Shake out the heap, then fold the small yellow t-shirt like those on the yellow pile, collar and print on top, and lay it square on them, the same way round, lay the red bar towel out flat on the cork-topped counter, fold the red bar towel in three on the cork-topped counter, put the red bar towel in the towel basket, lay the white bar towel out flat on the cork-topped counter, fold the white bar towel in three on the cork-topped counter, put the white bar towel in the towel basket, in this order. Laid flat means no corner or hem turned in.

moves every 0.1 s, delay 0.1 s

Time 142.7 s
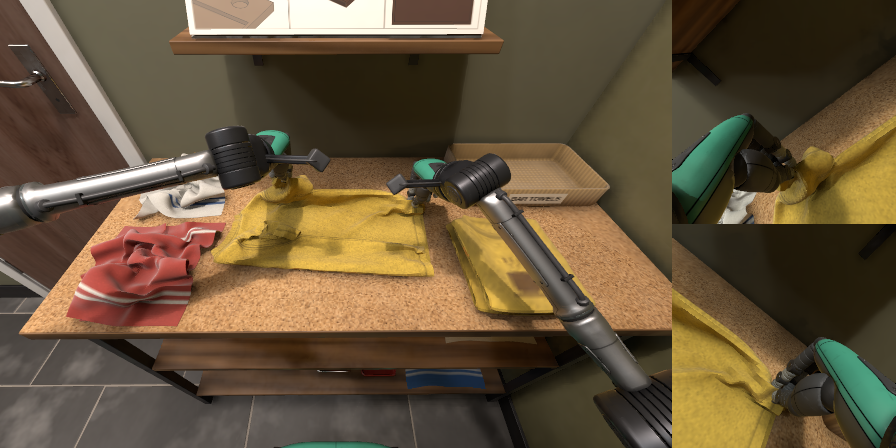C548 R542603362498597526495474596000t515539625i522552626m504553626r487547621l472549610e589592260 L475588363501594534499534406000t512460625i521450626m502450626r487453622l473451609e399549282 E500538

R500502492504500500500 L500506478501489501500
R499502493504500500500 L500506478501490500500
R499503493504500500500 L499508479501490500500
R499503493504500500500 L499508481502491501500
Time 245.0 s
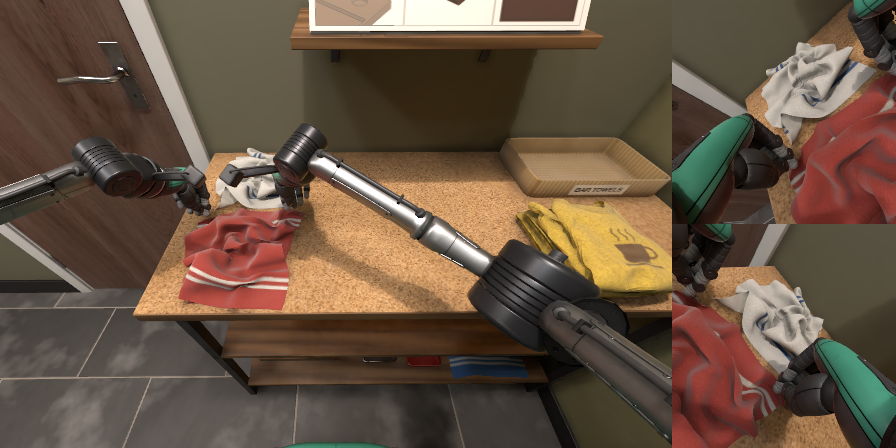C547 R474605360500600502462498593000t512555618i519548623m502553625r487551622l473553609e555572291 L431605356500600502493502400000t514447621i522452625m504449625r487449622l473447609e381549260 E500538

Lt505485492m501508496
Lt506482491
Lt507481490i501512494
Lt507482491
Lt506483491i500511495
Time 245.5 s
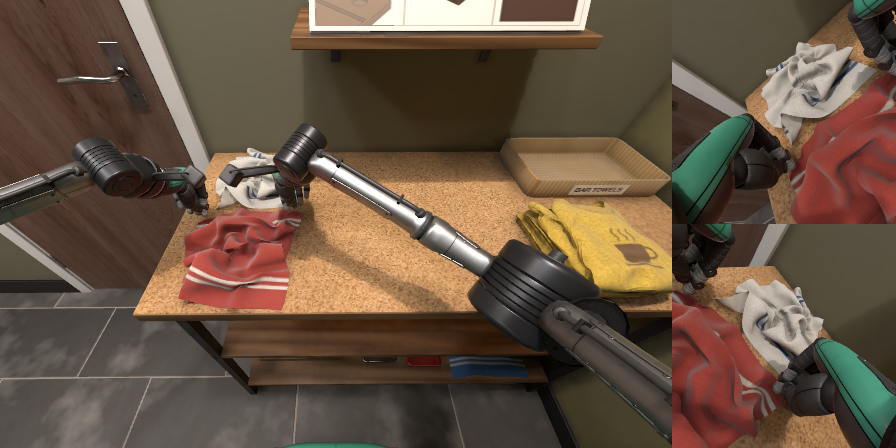C547 R474605360500600502462498593000t512555618i519548623m502553625r487551622l473553609e555572291 L431605356500600502493502400000t513447621i521453624m503448625r487449622l473447609e381549260 E500538

hold
hold
R500493499501501501500t506513492i500488494r500501500 L499493499502500499500t504486492i497510495m501507496
R499487498503502501500t505500499i501499498m502500498r500508501l498508502 L498486498503501499500t503500499i498500499m500498499r500492501l498492501
R498481495505503501500t502475507i500513502m501515501r500520501l498518502e505497502 L495480496505501500500t501523504i499482502m499482502r500480501l498482502
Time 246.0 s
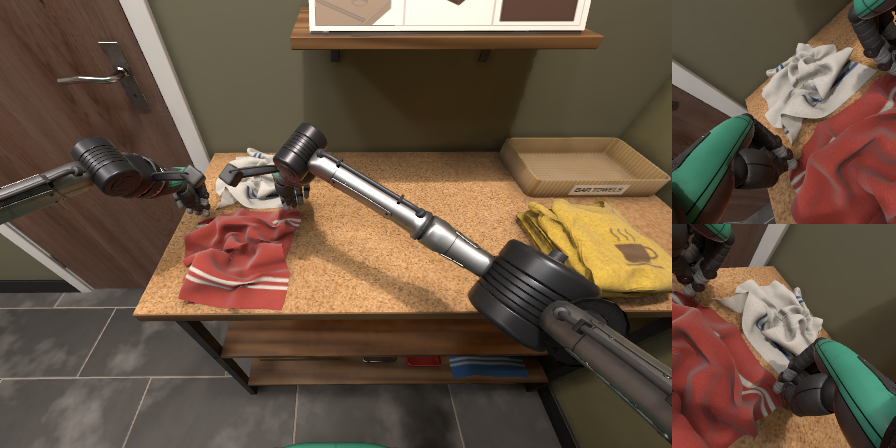C547 R474603360499600503463497593000t513555617i522548623m503552625r487551622l472553609e555572291 L430603355501600503493503400000t514446620i522453624m503449625r487449622l472447609e380548258 E500538

R497479493506504502500t501464507i500525503m500522501r500522501l500525500e506498502 L493477494507502500500t502536504i500473502m500474501r500477500l500475500
R496481491508504503500i500528503m499524501r500520499l501517499e505501499 L491479493508502499500i500471502r500480499l501482499
R495485489508505502500t502471503i500522501m501515499r500512499l501510499 L490481493509503499500t502525502i499481500m502487499
R493487486509505502500m501507499l501505499 L488484492509504499500l501495499
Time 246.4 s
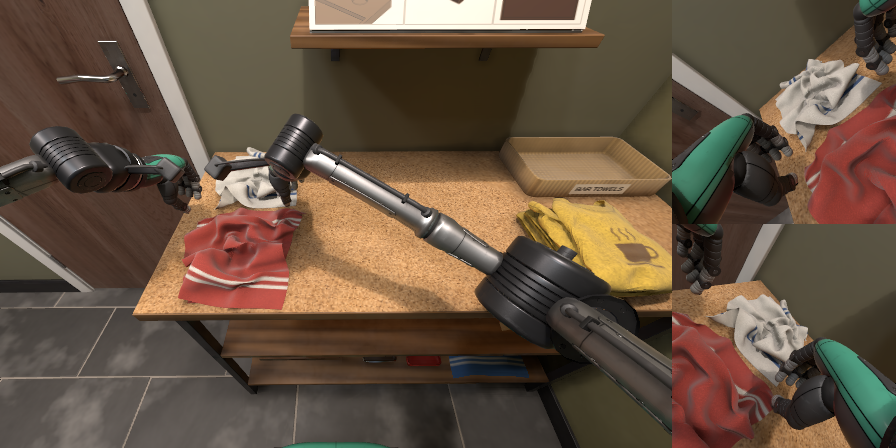C547 R472596358496599512468488594029t514527624i522569626m503573626r487574622l471577610e557572291 L428595354501599512490512401033t515475624i522429626m503425626r487425622l472423610e377545252 E500538

R490489483510506503500m501502500 L486486490509504498500
R488491480510506502500 L484488488510504498500
R487493477510506502500 L483490487511505498500
R489495479509505502500 L485493489510505498500
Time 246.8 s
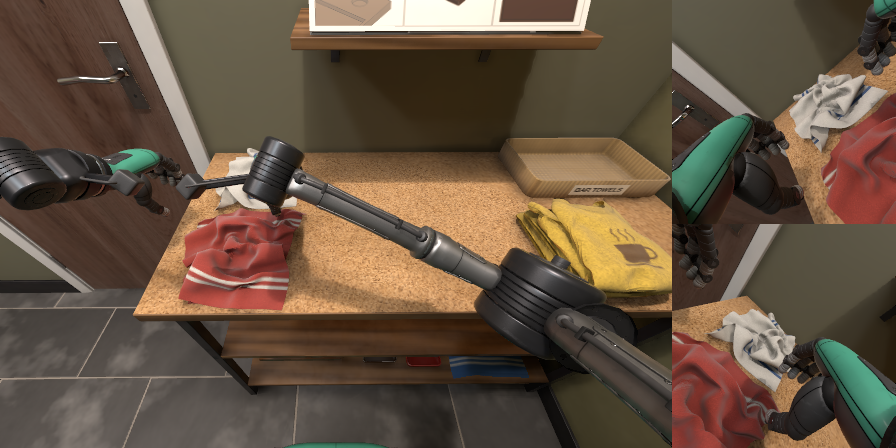C547 R468590350494596528478471593050t515514624i521579625m504579625r487580622l472582609e555576289 L421588350505596529484529406050t515486625i521421625m504420625r487420622l472418609e373538237 E500538

R491497485507504501500 L489496492507503499500
R495499492504502500500 L495498496
R499500498501501500500 L498500499
hold
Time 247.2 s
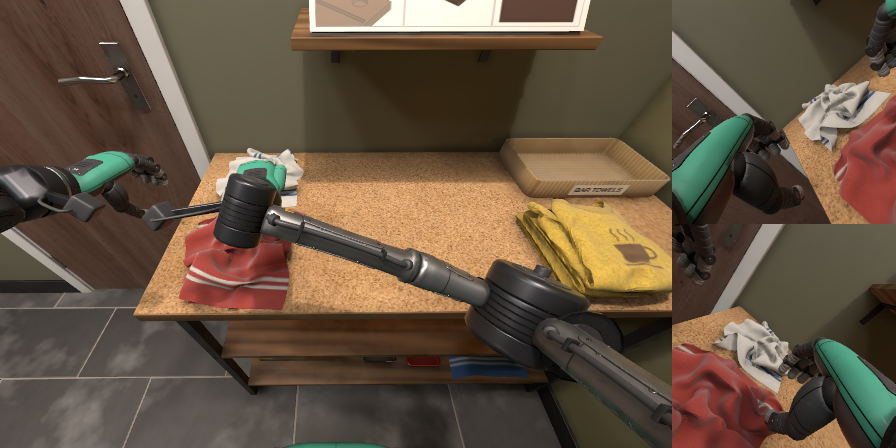C547 R465589344493593537483462591050t515514624i521579625m504579625r487580622l472582609e554577288 L417587347507593537481537409050t515486625i521421625m504420625r487420622l472418609e372536233 E500538

L500500500500501500500
hold
hold
B499500500
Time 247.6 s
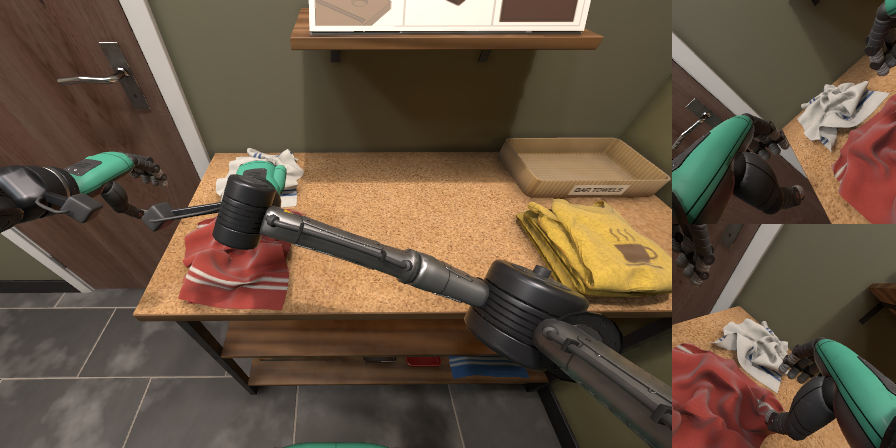C547 R465589345493593537484463591050t515514624i521579625m504579625r487580622l472582609e554577288 L417587347508593537480537409050t515486625i521421625m504420625r487420622l472418609e372536232 E500538

B491498500
B477495500
B463493500
B453491500
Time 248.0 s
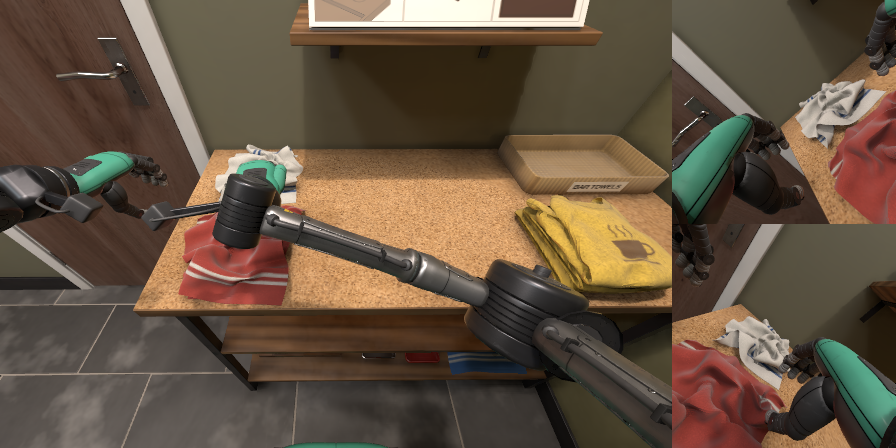C548 R465590344494593536484464592050t515514624i521579625m504579625r487580622l472582609e554577286 L417588346508593536481536409050t515486625i521421625m504420625r487420622l472418609e373535230 E500538

B448490500
B450490500
B457492500
B468494500
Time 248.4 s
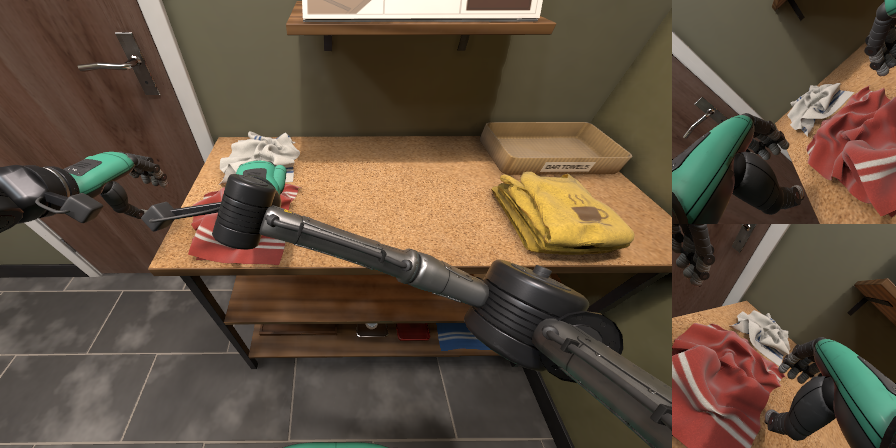C547 R465589345493593537484462591050t515514624i521579625m504579625r487580622l472582609e554577287 L417587347508593537480538409050t515486625i521421625m504420625r487420622l472418609e373536232 E500538

B483497500
hold
hold
hold
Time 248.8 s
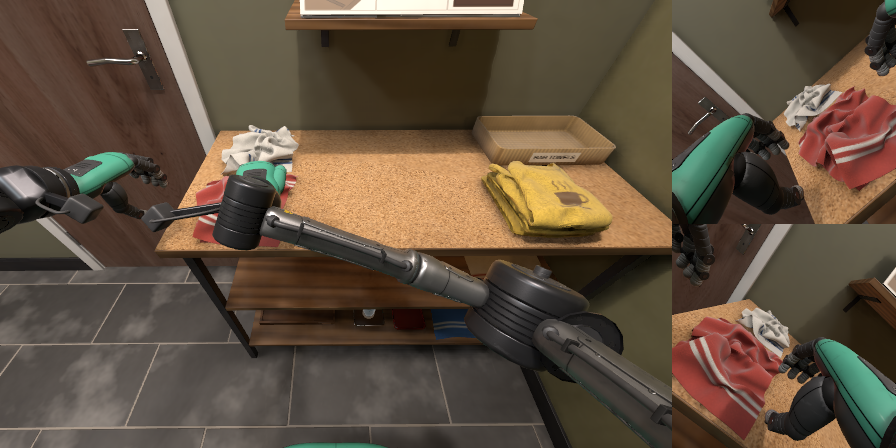C547 R465589345493593537484462591050t515514624i521579625m504579625r487580622l472582609e553577289 L417587347508593537481538409050t515486625i521421625m504420625r487420622l472418609e372536233 E500538

hold
hold
hold
hold
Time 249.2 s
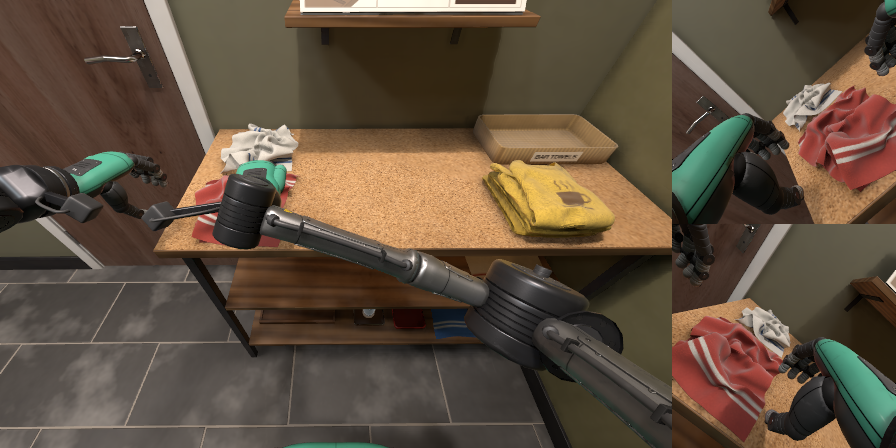C547 R465589345493593537484463591050t515514624i521579625m504579625r487580622l472582609e554577288 L417587347508593537480537409050t515486625i521421625m504420625r487420622l472418609e372536233 E500538

R499508499501502500500t500502500i500499500m500499500r500499500l500498500
R499515496502505500500t501504500r500497500l500497500
R498521494502508500500t501512499i499494499m500497499
R498526493502509500500t500502500i500499500m500499500
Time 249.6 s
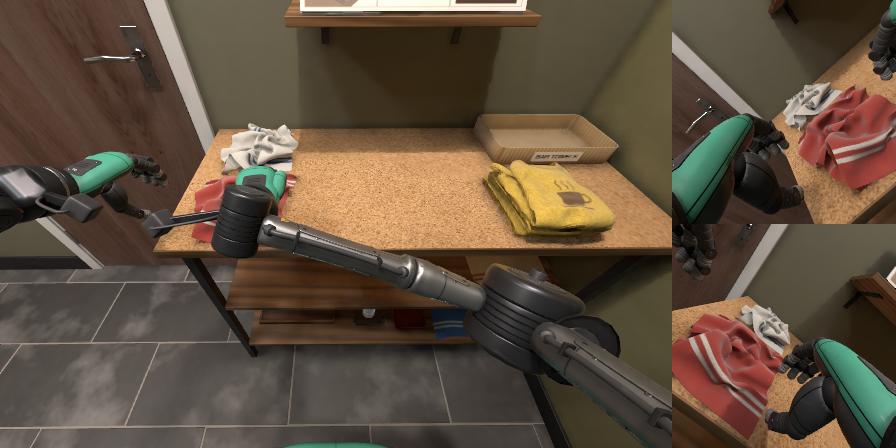C547 R465592344495592538487461591047t515516624i521578625m504579625r487579622l472580609e553579287 L417587347508593536481537409050t515486625i521421625m504420625r487420622l472418609e372535232 E500538

R498526494503508500500t501509499i500494500m500496500
R498524496503506500500t500495501i500501501m500499501
R499521497501504500500
R499518498500503500500m500501500e497503497
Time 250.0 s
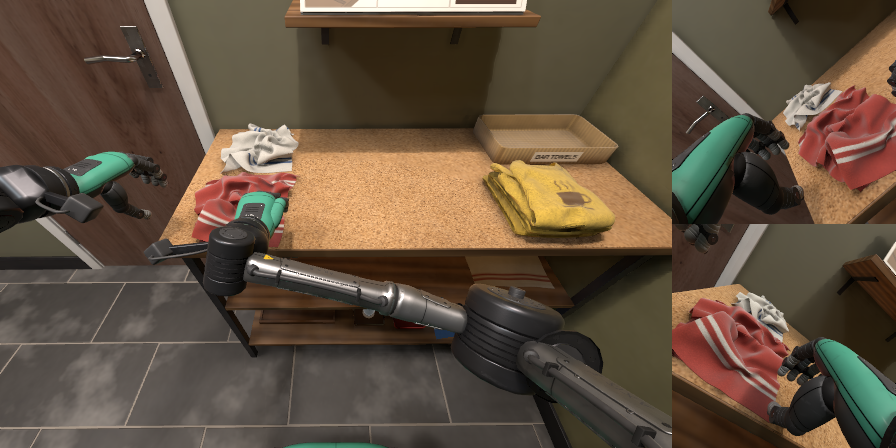C547 R464604342499591542498458591038t515521624i521574625m504576625r487577622l472579609e548584282 L417587347508593536481537409050t515486625i521421625m504420625r487420622l472418609e372536232 E500538

R500515499
R500514500
R500513500
R500511500
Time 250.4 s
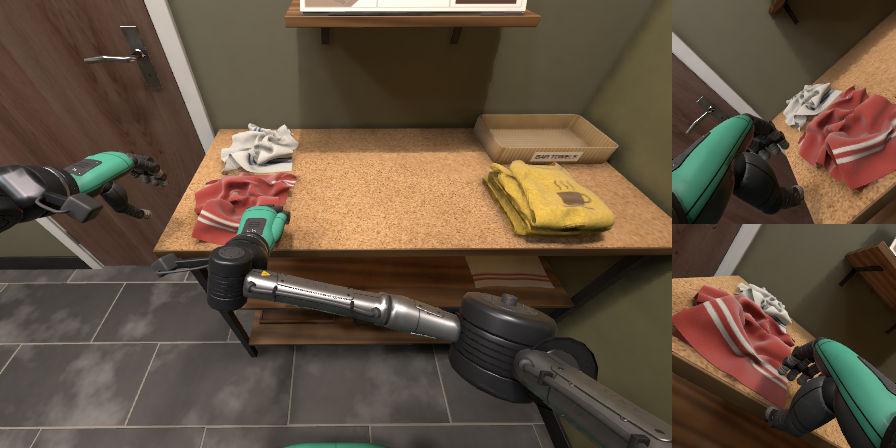C547 R463611341500591542500458591044t515517624i521576626m504576625r487577622l472579609e548585281 L417587347508593536480537409050t515486625i521421625m504420625r487420622l472418609e372535232 E500538

R501509501
R501508501
R500505501
R500503501
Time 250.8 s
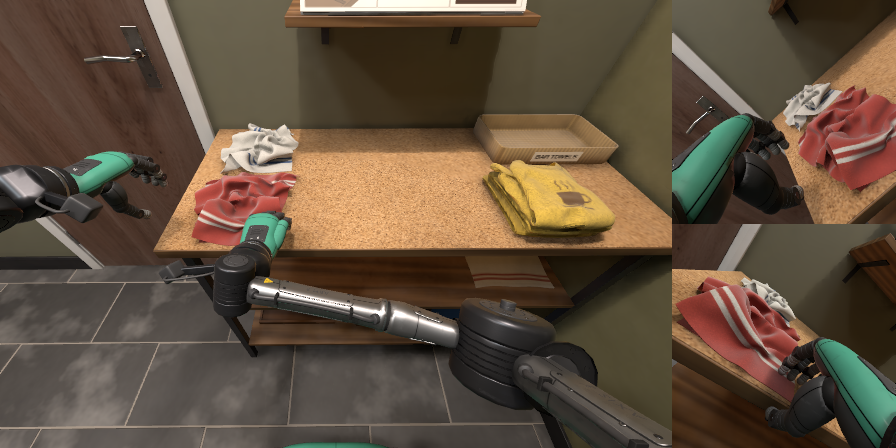C547 R464615342500591542500458591044t515517624i521576626m504576625r487577622l472579609e548586280 L417587347508593536481537409050t515486625i521421625m504420625r487420622l472418609e372536232 E500538

R500502501500500500500
hold
hold
R501501499t500506500i500494500m500496501r500495500l500494500
R501500497
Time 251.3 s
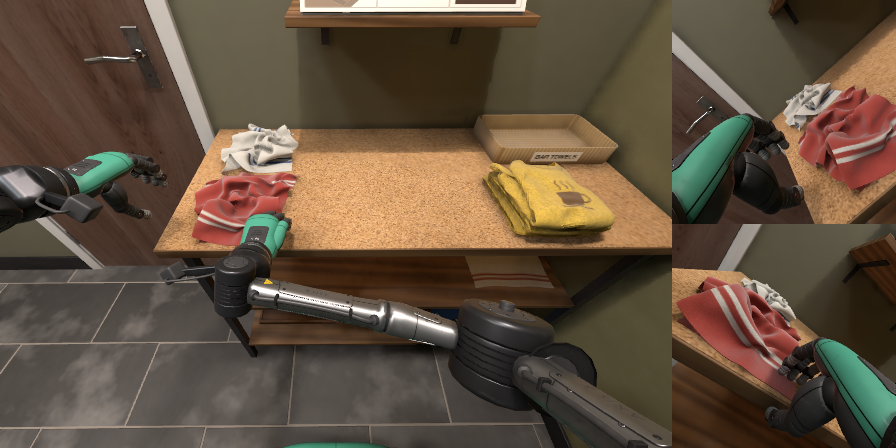C547 R463615342500591543500457591043t515518624i521576626m504576625r487577622l472579609e548586280 L417587347508593536481537409050t515486625i521421625m504420625r487420622l472418609e372536233 E500538

R500500496i500494500m500495500r500495500l500494500
R500500496t500504500i500493500m500494500r500495500l500495500
R500500496t500504500i500493500m500494500r500495500l500495500
R500500496t500504500i500492500m500494500r500495500l500495500
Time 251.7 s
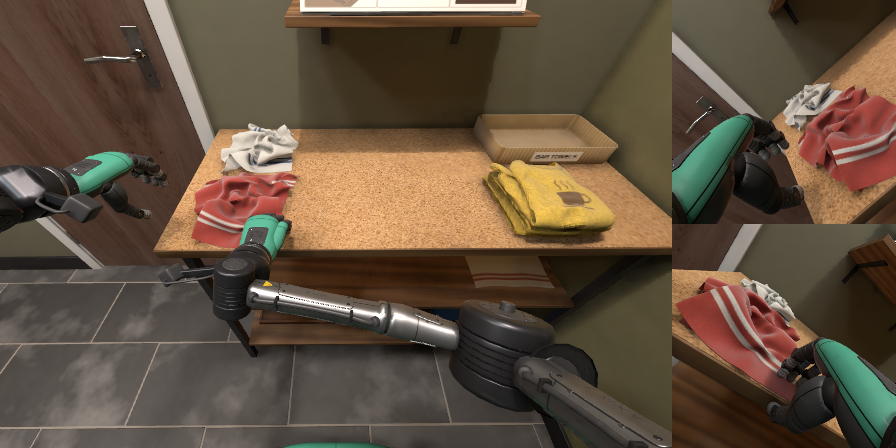C547 R463614341500591543500457591032t515524625i521569626m504572626r487570622l472571609e548586280 L417587347508593536480537409050t515486625i521421625m504420625r487420622l472418609e372536233 E500538

R500500496t500504500i500491499m500493499r500495500l500495500
R500500496t500505500i500491499m500493499r500495500l500495500
R501500496t500505500i500491499m500494499r500495500l501495500
R501500496t499505500i500492499m500495500r500495500l501495500
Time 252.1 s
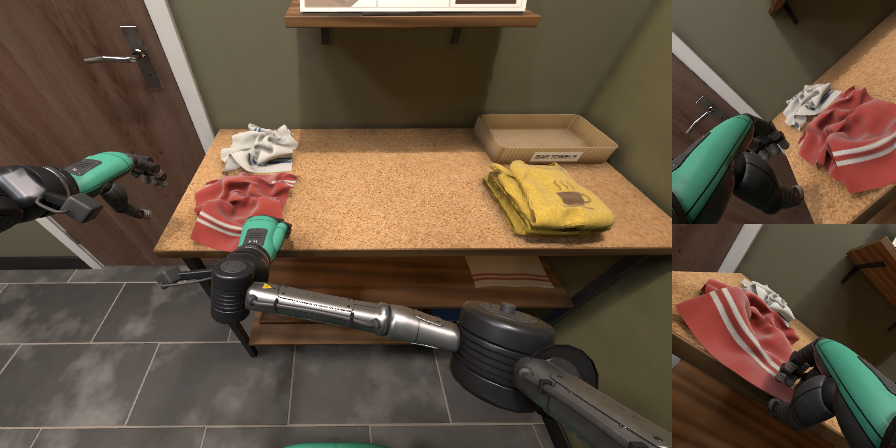C547 R463614340500591543500457591021t516528625i521563626m504566625r487564622l472565609e548586280 L417587347508593536480537409050t515486625i521421625m504420625r487420622l472418609e372536233 E500538

R500500496t499505500i500492499m500495500r500495500l500495500
R500500496t500505500i500497499m500495500r500494500l500495500
R500500496t500505500m500495500r500494500l500495500
R500500497t500505500m500495500r500494500l500495500
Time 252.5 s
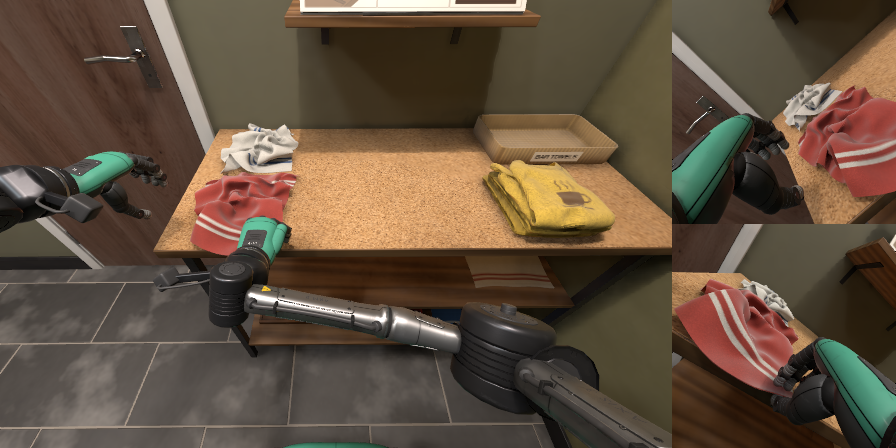C547 R464613338500591542500458591009t515535625i521557626m504560625r487558622l472559609e548587280 L417587347508593536480537409050t515486625i521421625m504420625r487420622l472418609e372536233 E500538

R500500497t500505500m500494500r500494500l500495500
Rt500505500m500493499r500494500l500495500
R500500498t500506500m500493499r500495500l500495500
Rt500506500m500498499
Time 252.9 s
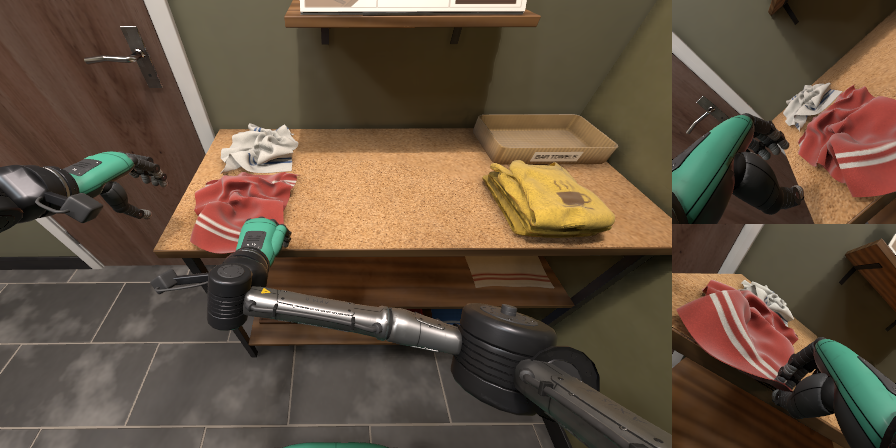C547 R464613337500591542500458591001t515540625i521557625m504556626r487550622l472552609e549587279 L417587347508593536481537409050t515486625i521421625m504420625r487420622l472418609e372536233 E500538

Rt500506499
R500501499t501513494i499492497m501493497r500501500l501501500
Rt503527488i499483494m501487495r500499500l501500500
Rt504536482i499479492m501485494
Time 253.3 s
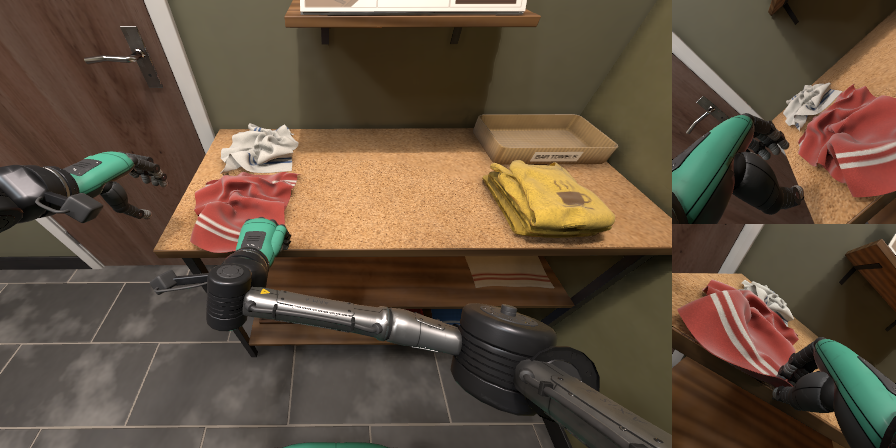C547 R464613337500591542500458591000t515543625i521557625m504555626r487548622l473550609e549587279 L417587347508593536481537409050t515486625i521421625m504420625r487420622l472418609e372536233 E500538

Rl500499500
hold
hold
Rt503535482
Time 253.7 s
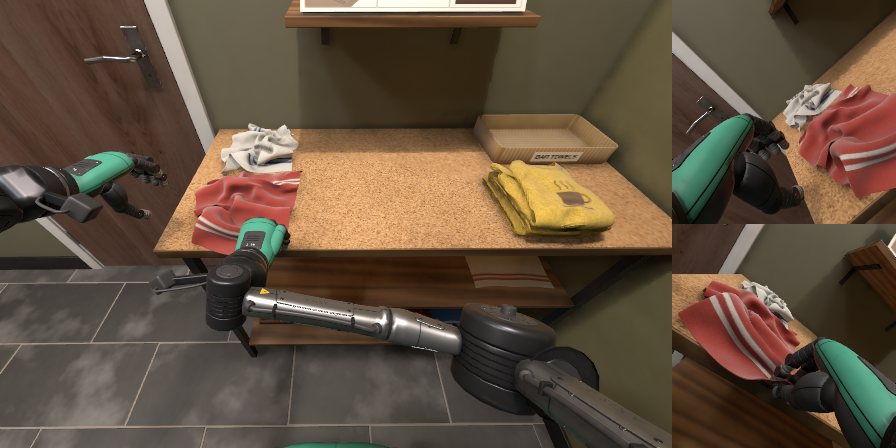C547 R463612337500591542500458591000t517544625i527555625m502553626r487546622l473549609e548587280 L417587347508593537481537409050t515486625i521421625m504420625r487420622l472418609e372536233 E500538

hold
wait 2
R503498502i493483492
R506493504e506495505
R509488507t504533482i494481492m503488494
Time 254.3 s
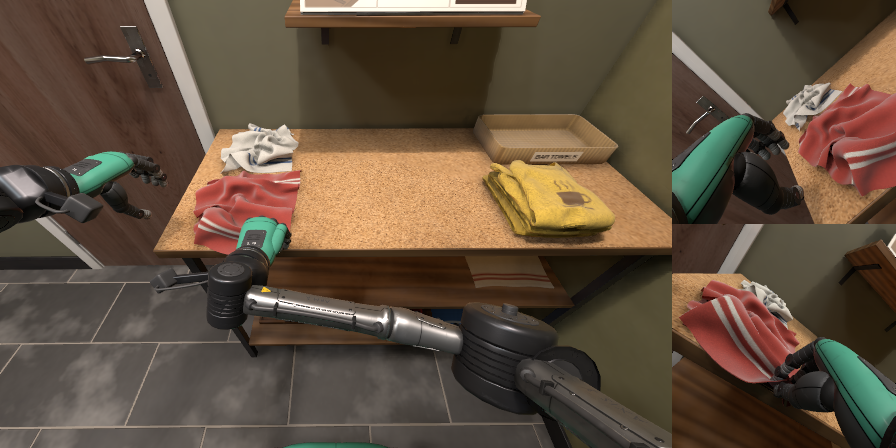C547 R465611338500591542500458591000t515548624i524556626m502550625r487546622l473549609e550586280 L417587347508593536481537409050t515486625i521421625m504420625r487420622l472418609e372536233 E500538

R511486509
R514489508t505532483
R515493507
R516497506i502476490
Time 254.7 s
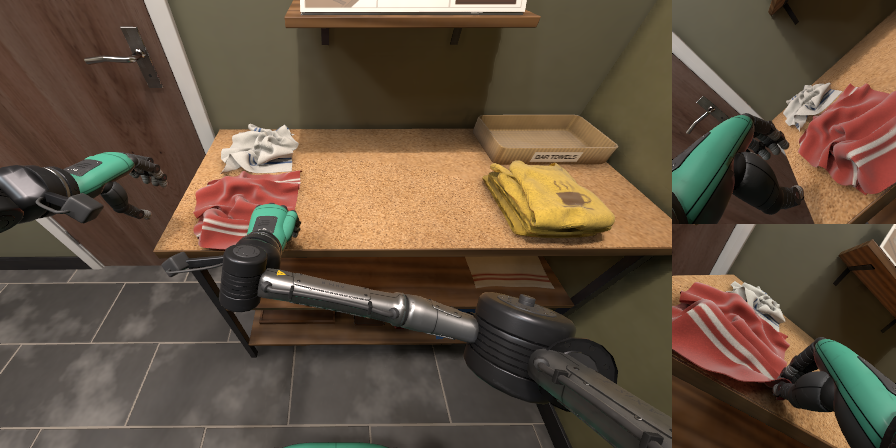C547 R470607341500591542500458591000t517547624i517560627m506549625r487546622l473549609e553585282 L417587347508593536481537409050t515486625i521421625m504420625r487420622l472418609e372536233 E500538

R517498506
R518499505
R519499506
R519498505e519497501
